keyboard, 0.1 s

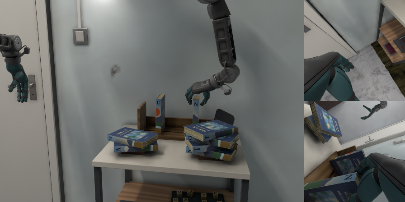R 212 322 1348, -10 83 55, -98 -16 7, 39, tips 15 20 124, 21 74 126, 4 74 125, -13 75 122. L -584 261 1242, -1 83 -56, -9 -56 -83, 96, tips 15 12 123, 21 -106 124, 4 -106 125, -13 -107 122. Base. Camera 507, 0 23 97, 100 0 0

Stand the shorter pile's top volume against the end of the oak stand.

R> a2 r9 s11
